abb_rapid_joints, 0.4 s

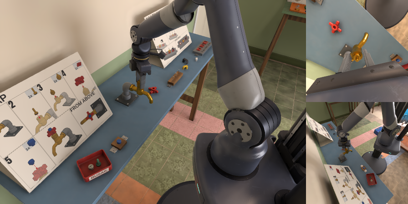R joints 49 42 85 0 53 108, 369 -359 128, 1 0 -100, -38 92 0, 38. Torso joints 548. Camera 352 394 686, -4 -75 -66, -100 1 6
MoveAbsJ [49.3,41.8,84.8,0.3,53.3,108.1], vmax, fine, tool0;
g_MoveTo 37.9;
Set_torso [548.4];

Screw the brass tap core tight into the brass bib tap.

MoveAbsJ [49.3,41.9,84.4,0.3,53.7,59.0], vmax, fine, tool0;
